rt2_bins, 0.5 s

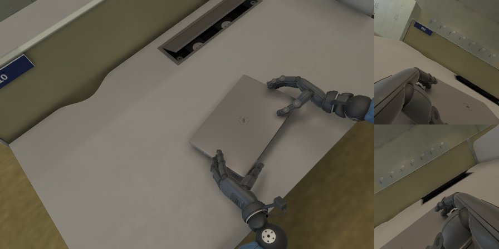R 603 -454 814, 50 79 -35, 86 -51 7, 82, tips 16 -3 124, 28 96 125, 6 96 125, -17 99 120. L 532 -223 810, 55 -75 -36, -82 -57 -7, 96, tips 17 13 122, 29 -106 124, 6 -107 124, -18 -107 121. Camera 358 -10 1549, 43 -21 -88, -63 -77 -12

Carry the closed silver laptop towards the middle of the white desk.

0 118 109 113 127 128 121 39 128 128 128 128 128 128 128 128 128 128 128 128 123 111 114 127 128 121 0 128 128 128 128 128 128 128 128 128 128 128 128
